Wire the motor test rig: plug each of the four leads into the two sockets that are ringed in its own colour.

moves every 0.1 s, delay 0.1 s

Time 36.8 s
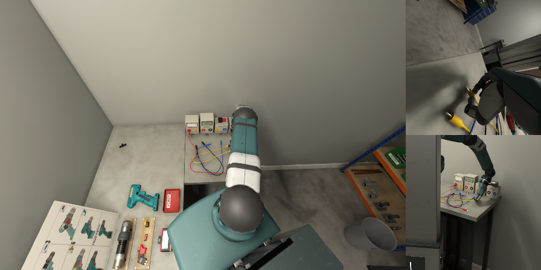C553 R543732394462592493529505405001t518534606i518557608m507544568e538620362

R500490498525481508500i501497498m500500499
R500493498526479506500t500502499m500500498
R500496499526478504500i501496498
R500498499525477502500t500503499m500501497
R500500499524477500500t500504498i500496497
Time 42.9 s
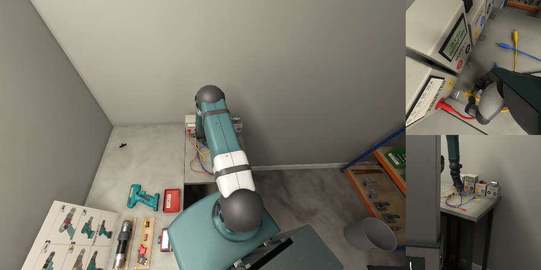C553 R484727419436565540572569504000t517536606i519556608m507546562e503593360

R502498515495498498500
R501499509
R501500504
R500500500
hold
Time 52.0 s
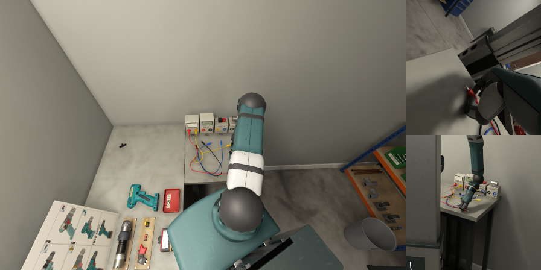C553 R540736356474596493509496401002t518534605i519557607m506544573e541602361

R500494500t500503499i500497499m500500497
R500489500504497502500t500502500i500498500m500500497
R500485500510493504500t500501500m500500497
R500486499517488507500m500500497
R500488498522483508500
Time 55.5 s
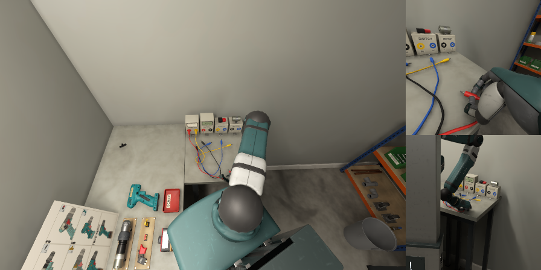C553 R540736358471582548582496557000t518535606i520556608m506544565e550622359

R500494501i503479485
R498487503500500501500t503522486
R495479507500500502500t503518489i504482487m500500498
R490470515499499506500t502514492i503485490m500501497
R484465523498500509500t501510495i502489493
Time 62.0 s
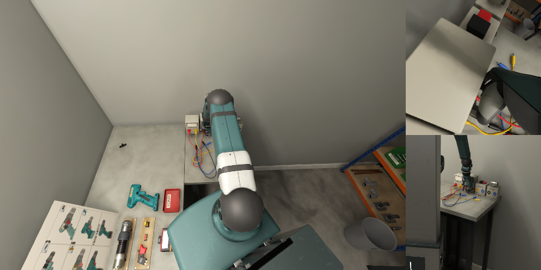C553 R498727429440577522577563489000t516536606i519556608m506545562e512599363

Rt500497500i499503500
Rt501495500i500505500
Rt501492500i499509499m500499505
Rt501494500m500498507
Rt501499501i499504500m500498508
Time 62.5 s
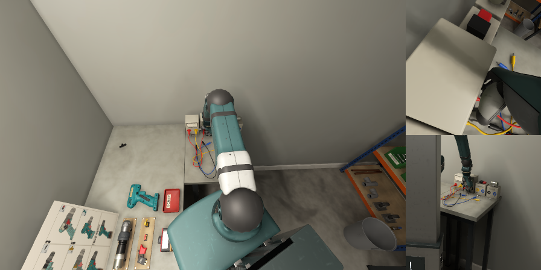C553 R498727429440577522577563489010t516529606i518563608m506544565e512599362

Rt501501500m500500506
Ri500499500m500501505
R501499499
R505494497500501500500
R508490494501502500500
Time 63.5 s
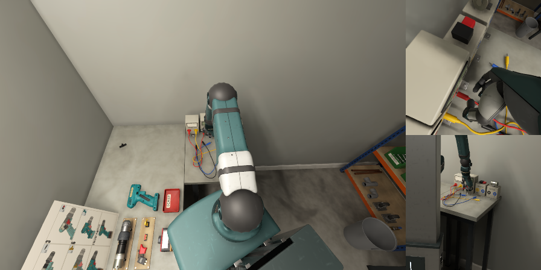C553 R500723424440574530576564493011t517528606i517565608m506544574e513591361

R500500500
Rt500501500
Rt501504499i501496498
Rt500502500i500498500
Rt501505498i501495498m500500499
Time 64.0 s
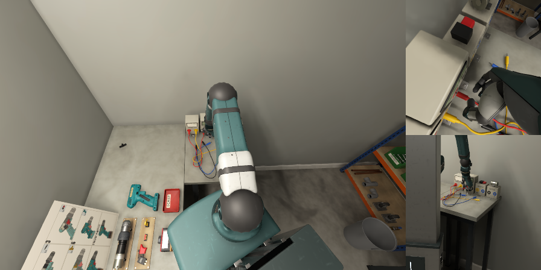C553 R500723424440574530576564493008t518531606i518563607m506544574e513591361

Rt500499501i500501501m500500501
Rt500503499i500496499m500500499
R500501500t500498501i500502501m500500501
R497504501503499500500t500499501i500501501
R494508501506498500500
R493510500507497500500
R493510500507497500500
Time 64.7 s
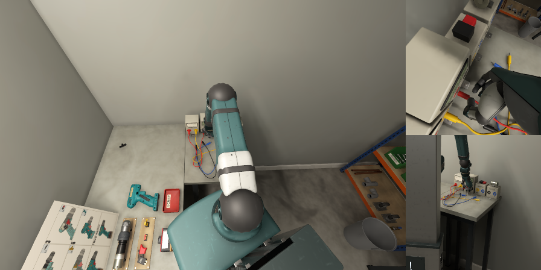C553 R499725425439573532576565497007t518531606i518563608m506544574e513592361

R496506501
hold
hold
hold
Rt500505500i500495500
hold
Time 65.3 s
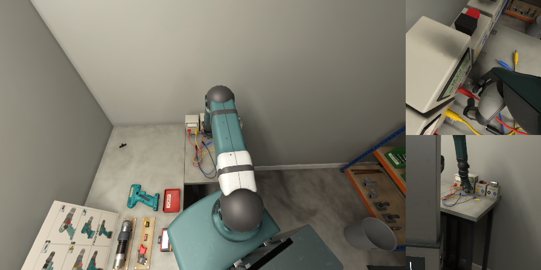C553 R497728425438571535576565503007t518531607i518563608m506544574e512595362

Ri501495500
Ri501495500
Rt500501500i501495500
Rt500498500i500499500
Rt501504496i501495496m500500498
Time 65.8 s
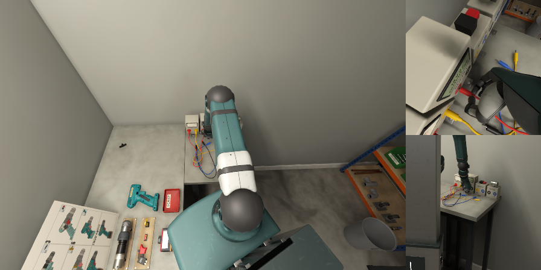C553 R497728425438571535576565503000t518536607i519556609m506544574e512595362

Rt502511493i502489492m500500497
Rt502515491i503486490m500500497
R500500500t502514493i503486492m500500497
Rt501510495i502490495m500500497
Rt501509496i502491496m500500497
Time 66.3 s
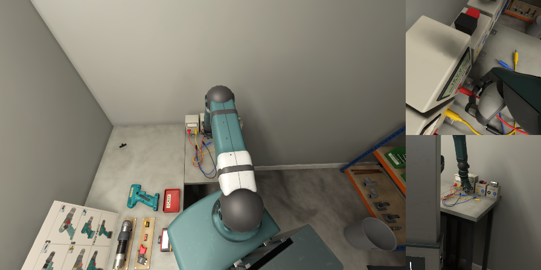C553 R497728425438571535576565503000t518537605i519553606m506544571e512595362

Rm500500497
Rm500500497
hold
R499500502t501510495i502490495m500500497
R499499504
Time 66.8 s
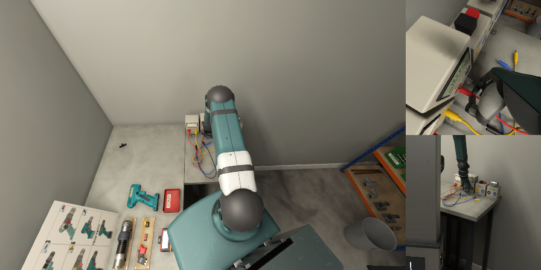C553 R498728425438571535576565503000t518537606i519553607m507544566e512595362

R499499507t501511494i502489494m500501498
R498499508t502514493i503487492m500501498
R498498510t503516491i503485490
R497498512t504517489i504483488
R497498513t504519488i504481487
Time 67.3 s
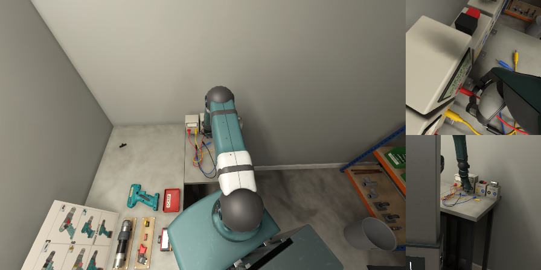C552 R497728426438571535576565502000t516538605i519554607m507545563e512595362

R497497514t505521486i505479485
R497497516
R498497514
R498496515
hold
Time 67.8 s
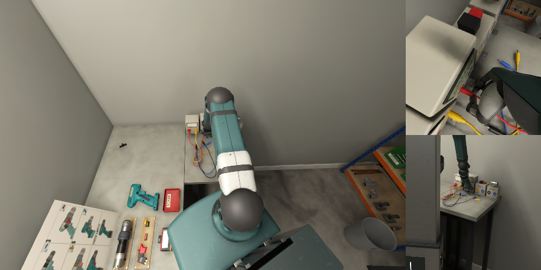C552 R497728428439571535576565501000t516539605i519553607m507545563e512596363

R498496513
R498497509
R499498505
R500498502
R500499500
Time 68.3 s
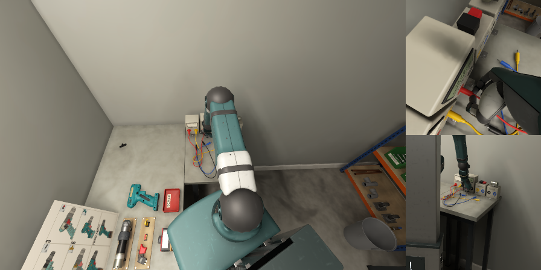C553 R497728426439571535576565502000t517538605i519553607m507545563e512596362

R501499499
R501499498
hold
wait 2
Rt502514492i503487490m500500502
Rt500500498i500502498m500499507
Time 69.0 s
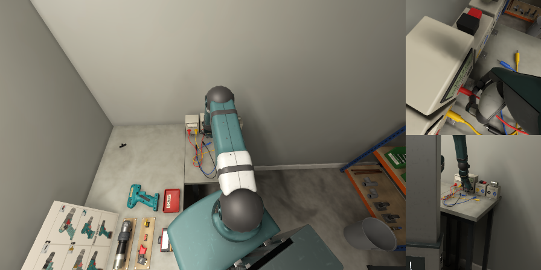C553 R497728426438571535576565503000t518538606i519553607m507545563e512595362

Rt500491500i498513500m500500507
Rt500488501i498515500m500499509
Rt499488502i498513501
Rt500495501i500505501
hold
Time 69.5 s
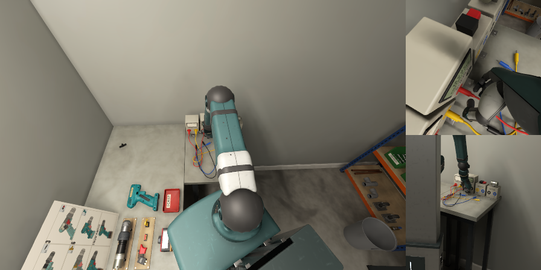C553 R497728425438571535576565503013t517527607i517567607m507543573e512595362

Ri500499500
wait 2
R502498499
R504495496500501500500
R508488492500502500500
R511482488
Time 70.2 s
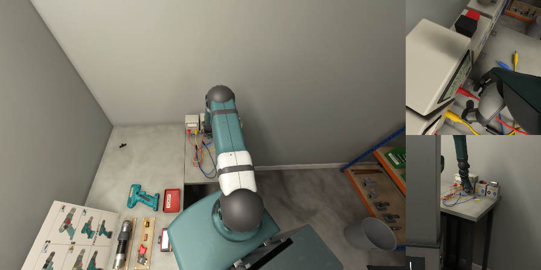C553 R498727425439571535576565502015t518526607i517568608m507543574e512594361

R512478483501498499500
R512479478501493497500
R509487476502485495500
R505496475503476492500
R502501475503471490500
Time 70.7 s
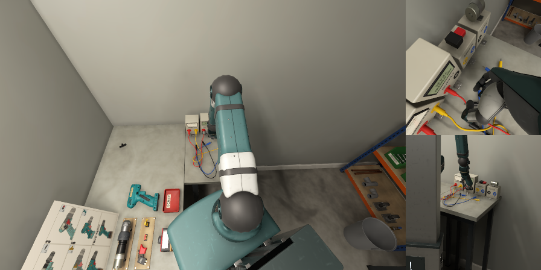C553 R504718415438572531578562511015t517526607i517568608m507543574e516582358

R502500475503469489500
R502500475503469489500
R501500474503469488500
R501500475503468488500
R501499475503468488500
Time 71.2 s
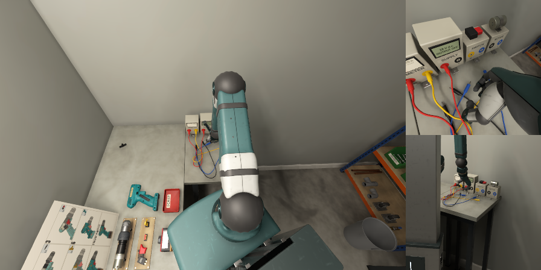C553 R505718401444583503571545555015t517526607i517568608m507543574e517578357

R501499475503469488500
R500500475504469488500
R500500476504469488500
R500502476503469487500
R500505476503469487500
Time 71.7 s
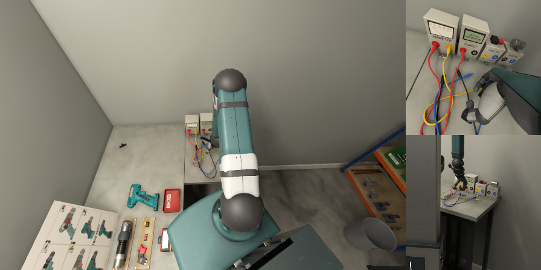C553 R507718388468594484538528588015t517526607i517568608m507543574e517575355

R500510476503470487500
R500516476503470487500
R499521478503471487500
R499521482503477490500
R500517488502484493500
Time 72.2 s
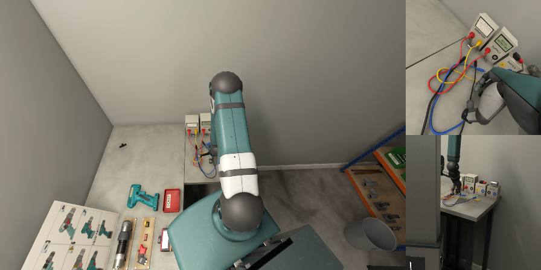C553 R509725376501598481492519598015t517526607i517568608m507543574e514580357

R500509494
R500503498500497499500
hold
R500500500500500500500
hold
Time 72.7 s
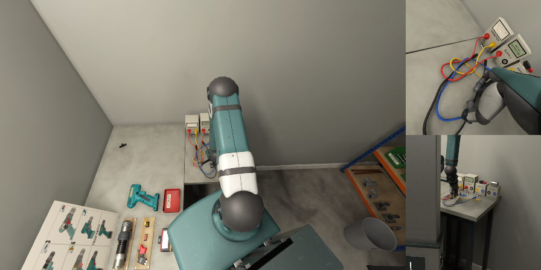C553 R509729372510598484479518596015t517526607i517568608m507543574e513584359

R500504500
R500508500
R500513500
R501514500
R507511496500502500500
R514506493500505500500
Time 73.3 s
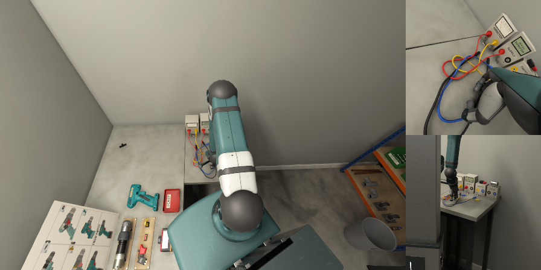C553 R509734372510598484479518596015t517526607i517568608m507543574e513589360

R521503489500506500500
R524501488500507500500
R526500488500508500500
R526500487500508500500
R526500487500508500500
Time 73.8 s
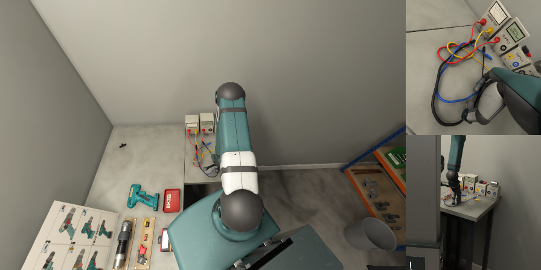C553 R519736367508598483489518598015t517526607i517568608m507543574e521591361

R525500485500508500500
R524500484500509500500
R524500483500509500500
R524500483500508500500i500499500
R523500483500508500500
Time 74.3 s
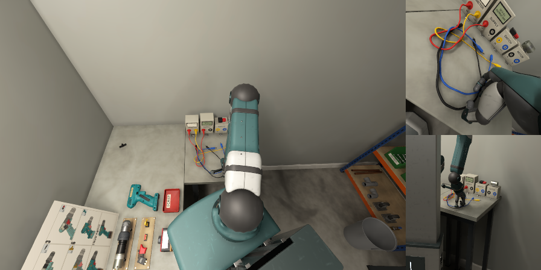C553 R531735360505598482504518598015t517526607i517568608m507543574e534593361

R522500481500509500500
R520500481500508500500
R515499484500506500500
R510497491500504500500
R503490498500501500500
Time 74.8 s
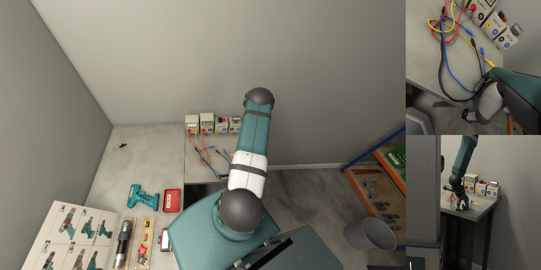C553 R540735351503598482518518597014t517526607i517567608m507543574e545595359

R499482502500499500500
R498478503
R499479501
R500486500i500501500
hold
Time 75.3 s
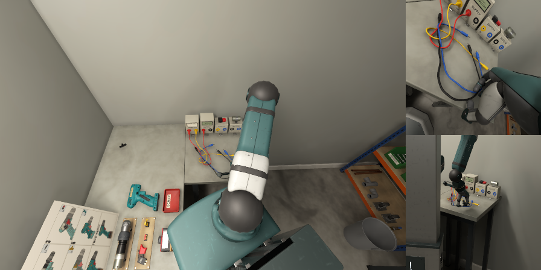C553 R541727351503598482518518597014t517526607i517567608m507543574e545586356

R500500500
hold
hold
hold
hold
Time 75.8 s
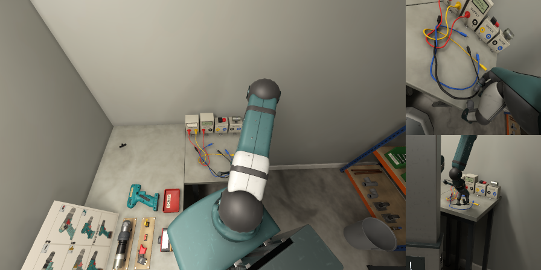C553 R541726351503598482518518597015t517526607i517568608m507543574e545584356

R497493508501497499500t500502499i500499499
R494486518501495499500t500503499i500497499m500500498
R488479533503491498500t500501500i500499500m499500500
R483477544504489498500t500502499i500498499m500500498
R480482553505487497500i500498500m500500497
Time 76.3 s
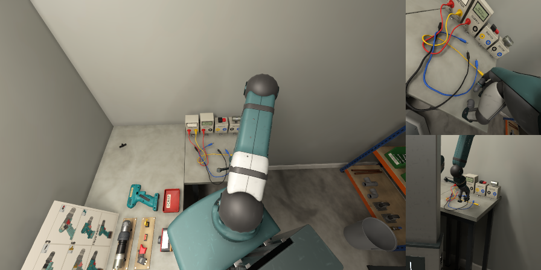C553 R538721358505599484512515598012t517528606i517566607m506543573e540578354

R479490557506487497500t500499500i500499500m500500501
R478496559507488497500t500501500i500498500m500500501
R477499559507489498500t500500501i500500501m500500503
R477503558506490498500t500502500i500498500m500500499
R478508557506491498500t500500501i500500501m500500501
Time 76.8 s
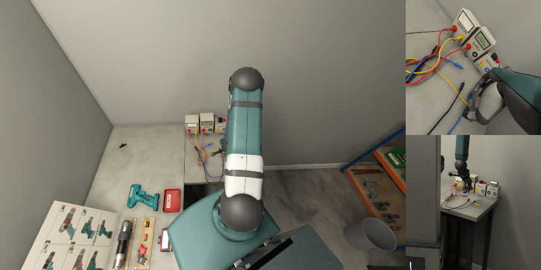C553 R529716387513599496491505599009t517529606i518564607m506543573e528574354

R479518553506492498500
R481526547506493498500i500501500
R486527535505495499500
R491521523504497500500
R495512511
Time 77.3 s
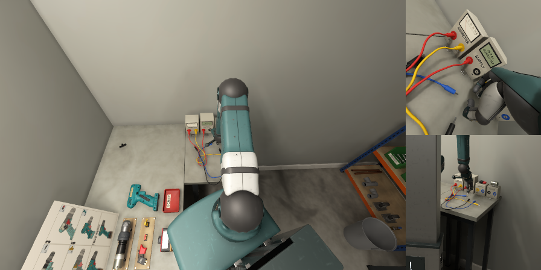C553 R519725413516598506478497597009t517529607i518565608m506543574e521588360

hold
hold
R500500499500500500500
R499501499
R494502495500499500500
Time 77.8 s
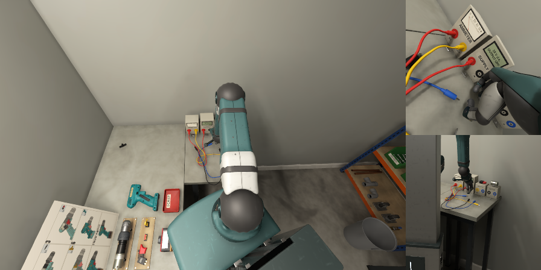C553 R518728416516598508477496597010t517529607i518565608m506543574e520592362

R488504490500497500500
R483508486500496500500
R482513484500496500500
R487515489500497500500
R494515495
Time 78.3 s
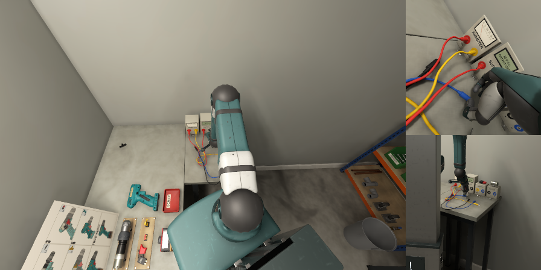C553 R511732410516598509472496596010t517529607i518565608m506543574e516594362

R498513499
R499509500
hold
R499502500
hold
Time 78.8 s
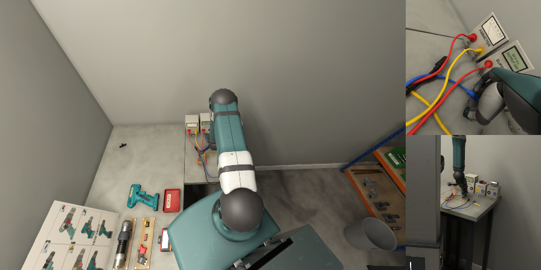C553 R510737410516598509471496596009t517530606i518565608m506543574e515599363

hold
Rt501505500i500495500
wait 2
Ri501496501
Ri500496501
Rt501499500i500500501
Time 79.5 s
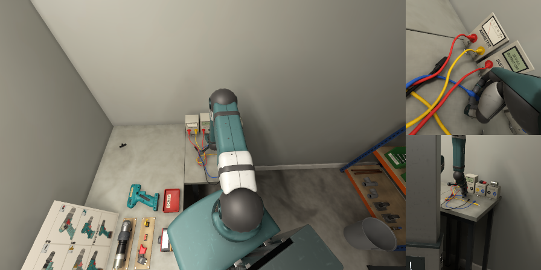C553 R510737410516598509471495596002t517534606i518560607m506543574e515599363

Rt500501499i500498499m500500499
Rt501505497i501495497m500500497
R502501500t501508496i502492496
R505498500500501500500m500500497
R511494500500502500500t501508497i501492497m500500497
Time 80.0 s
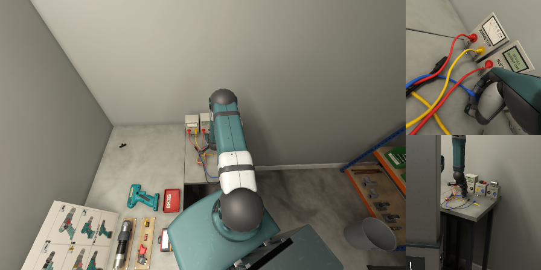C553 R510737410516598509471495596000t518535605i519558607m506543571e515599363

R519489501500503499500t501507498m500500497
R525487502500504499500t500503499i500496498m500500497
R530490501500505499500t500502499i501497498m500500497
R532494500501505498500m500500497
R533498499501504497500t500503499m500500497
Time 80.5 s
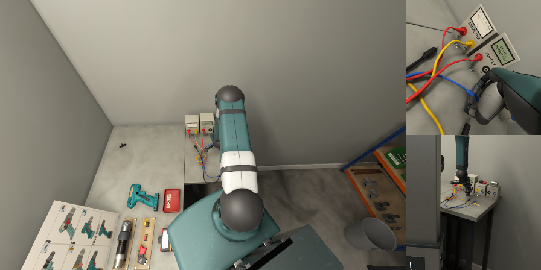C553 R520732410517598509477496597000t518535606i519557607m507543567e521594362

R534500498501504497500m500501498
R534501497500504497500
R533503496500505497500
R531507495500505498500t500504499i500496499m500501499
R528511494500505498500
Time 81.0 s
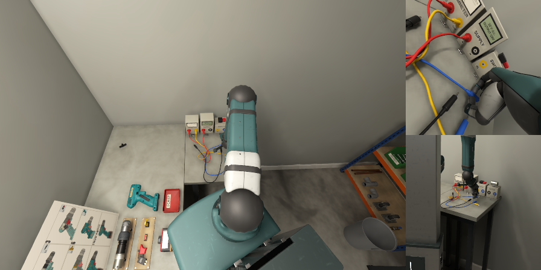C553 R537732409522597508484496599001t518535606i519557607m507544564e531595362

R522511495500504499500
R516509496500503499500
R509505498
hold
Rt500505498i501495498
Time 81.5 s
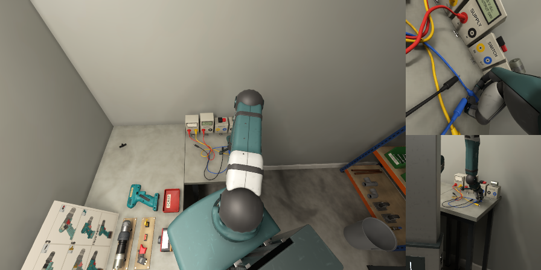C553 R546736407524597507489496599001t518535606i518557608m506545563e538599362

Rt500506497i501494497
Rt500507497i501493497
Rt501508496i502492496
Rt501509496i502491495
Rt500508497i501492496
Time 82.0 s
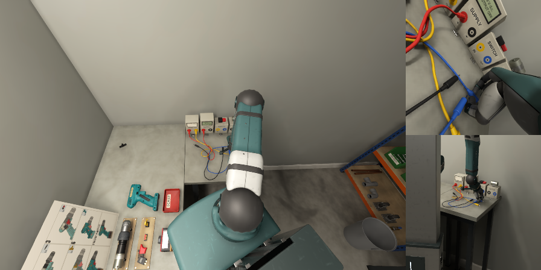C553 R547736407524597507489496599001t518535606i519557607m506545563e538599362

Rt500503499i500497499
R500501499t500499500i500501500
Rt500496501i500503500
Rt500495501i499505500
Rt499491499i498511500m500499504
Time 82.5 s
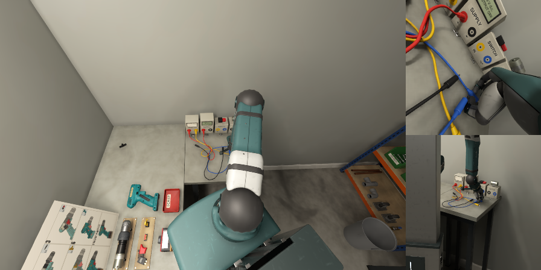C553 R547736407524597507489496599002t518534606i519558607m506545563e538599361

Rt499489500i498512500m500498507
Rt499489501i499510500m500498507
Rt499492502i499506501m500500506
Rt500498501i500501500m500501505
Rt500504500i500496499m500501501
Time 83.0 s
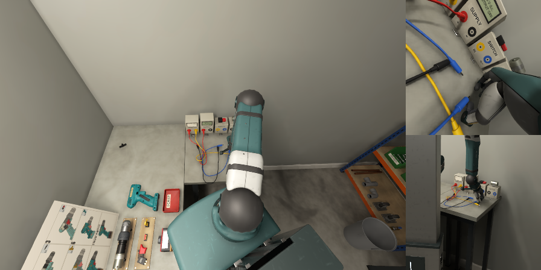C553 R547736407524597507489496599021t517521606i517572607m506543571e538599361

R500498500i501495499m500500497
R500494500
R500488499502503502500m500500497
R501483496503507505500m500500497
R503482493505513509500t500497501i500500501m500500505
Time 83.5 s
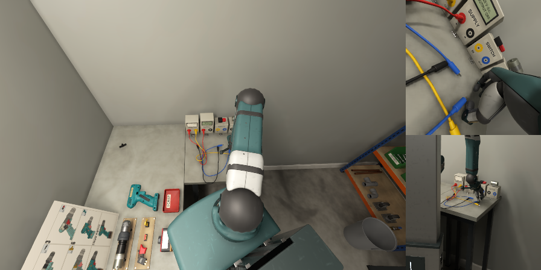C553 R547734406524597507491495599015t517525606i517568607m507543570e538596361

R504485490507518514500t501500500i500498500m500500504
R505490488510522517500t501500501i500501501m500500505
R505495486511524519500t500501500
R505498486511524520500
R505500486511523520500
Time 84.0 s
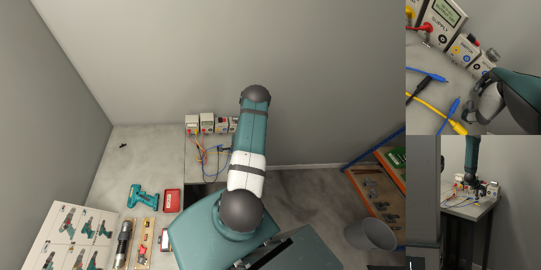C553 R548727401503599517526483595015t517525606i517568608m507543574e541592359

R505501486511522520500
R506501486512522520500
R505502485513521520500
R505502485513521521500
R505502486513520521500
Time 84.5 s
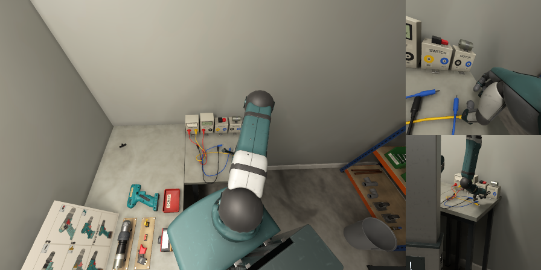C553 R549727395479589540566482573016t517525606i517569608m507543574e546599359

R505503487513519521500
R504503489511515517500
R503502492508510512500
R502501496504506507500
hold
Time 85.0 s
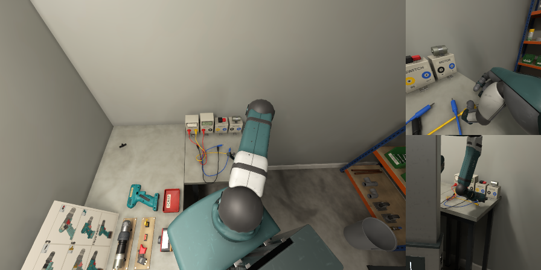C553 R551728390469570564588495548016t517525606i517569608m507543574e550608359

R500500500
hold
Rt500499500i499501500
R496500504501500501500
R491501509503499503500
R485503514504499504500
